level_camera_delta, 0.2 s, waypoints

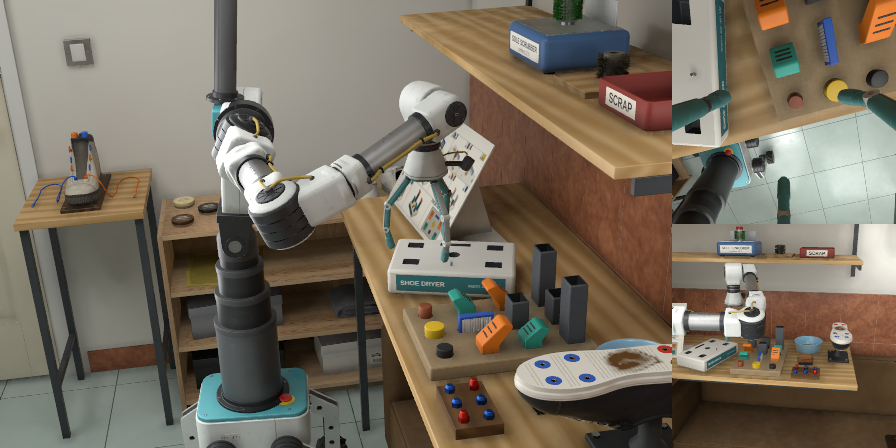R 146 705 1588, 0 100 0, -61 0 -79, 127, tips 0 -69 200, 61 35 200, -61 35 200. Base. Camera 888, -2 38 92, 100 5 0

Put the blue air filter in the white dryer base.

R519516478500482500480t500511500i490495500m510495500
